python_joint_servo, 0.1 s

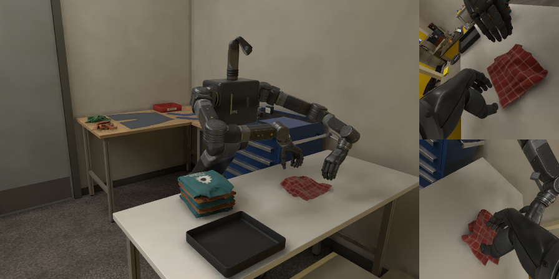R joints 72 25 -84 100 84 -54 -19, 396 45 923, 0 0 -100, 2 100 0, 44, tips 15 17 124, 21 76 125, 4 77 125, -13 77 122, -28 78 110. L joints 68 38 -75 65 110 -68 -73, 530 191 883, 0 -1 -100, -1 100 -1, 41, tips 15 -19 124, 21 -75 125, 4 -75 125, -13 -75 122, -28 -77 109. Torso joints 342. Base. Camera 1322 -1121 1482, -77 57 -29, 59 81 2
right.servo_j([1.248, 0.443, -1.475, 1.739, 1.463, -0.949, -0.337])
right.gripper.move(0.044)
right.move_thumb(0.015, 0.017, 0.124)
right.move_index(0.021, 0.076, 0.125)
right.move_middle(0.004, 0.077, 0.125)
right.move_ring(-0.013, 0.077, 0.122)
right.move_little(-0.028, 0.078, 0.110)
left.servo_j([1.184, 0.665, -1.316, 1.136, 1.917, -1.191, -1.277])
left.gripper.move(0.041)
left.move_thumb(0.015, -0.019, 0.124)
left.move_index(0.021, -0.075, 0.125)
left.move_middle(0.004, -0.075, 0.125)
left.move_ring(-0.013, -0.075, 0.122)
left.move_little(-0.028, -0.077, 0.109)
torso.move(0.342)
base.move(0.000, 0.000, 0.000)

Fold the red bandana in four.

right.servo_j([1.256, 0.531, -1.469, 1.771, 1.519, -0.955, -0.398])
right.gripper.move(0.045)
right.move_little(-0.028, 0.078, 0.109)
left.servo_j([1.208, 0.648, -1.315, 1.121, 1.914, -1.207, -1.265])
left.gripper.move(0.043)
left.move_index(0.021, -0.076, 0.125)
left.move_middle(0.004, -0.076, 0.125)
